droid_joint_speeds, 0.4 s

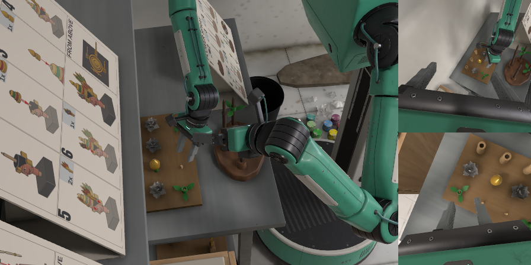R joints 84 5 -119 90 57 -53 -104, 577 89 168, 35 17 -92, 44 -90 0, 39. L joints 26 45 10 121 -91 90 -49, 532 309 522, 48 -69 -55, -86 -25 -44, 110. Torso joints 782. Camera 728 1007 1467, -13 -60 -79, -96 27 -5

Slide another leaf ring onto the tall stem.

[-0.32, -0.21, -0.11, -0.52, -0.07, 0.31, -0.35, 0.65, -0.03, -0.01, 0.01, 0.01, -0.01, -0.01, -0.01, 0.00, 0.009]
